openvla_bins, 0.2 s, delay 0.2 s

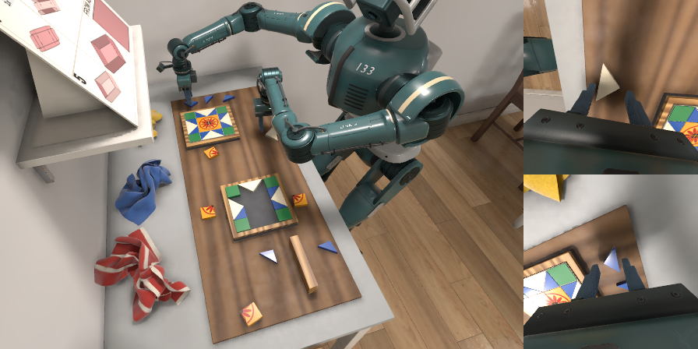R -292 -309 1289, 2 64 77, -13 -76 64, 40. L 30 -173 1172, 1 64 77, -99 11 -7, 53. Base. Camera 842, -1 -64 -77

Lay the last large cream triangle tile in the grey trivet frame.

128 128 128 128 128 128 94 130 134 136 128 128 128 122 128 128 128
